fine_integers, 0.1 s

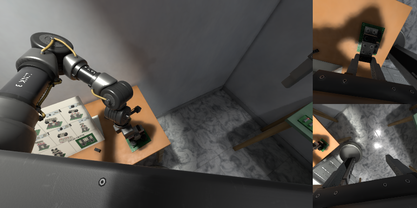R 371 -350 521, 0 0 -100, 18 -98 0, 110. L 331 172 134, 0 0 -100, -79 -62 0, 30. Camera 121 7 739, 55 6 -83, 10 -99 0
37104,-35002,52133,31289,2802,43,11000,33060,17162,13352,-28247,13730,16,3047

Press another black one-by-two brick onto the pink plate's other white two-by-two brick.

37057,-35041,52130,31295,2779,48,11000,33379,17088,13041,-28246,13719,-25,47
